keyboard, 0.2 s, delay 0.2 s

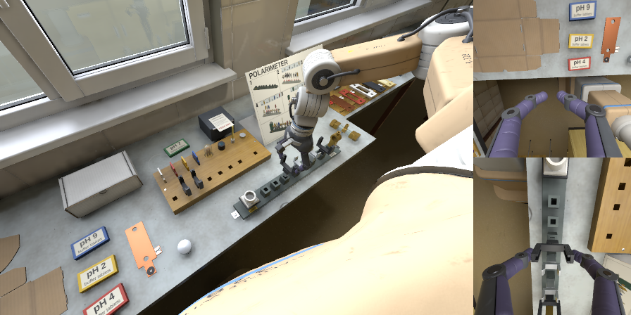R 173 526 398, 0 100 0, -58 0 82, 56, tips 0 -36 145, 0 36 146. L -417 403 -55, 1 100 -1, 82 0 58, 14, tips 0 16 146, 0 -15 147. Base. Head -35 51. Camera 651, 0 78 62, 100 0 0

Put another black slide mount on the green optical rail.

R> d3 f3 x15
